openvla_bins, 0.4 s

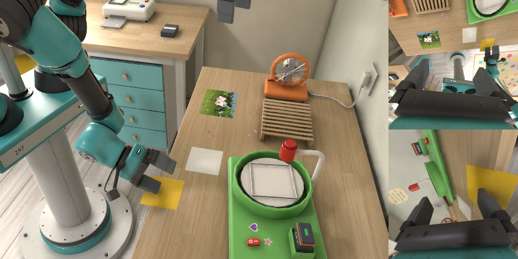R -83 123 826, 87 46 17, -45 61 66, 94. L 97 -289 764, -1 75 66, -49 57 -66, 94. Camera 706, 1 -75 -66

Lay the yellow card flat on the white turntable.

86 127 139 125 141 115 255 128 128 128 128 128 128 255
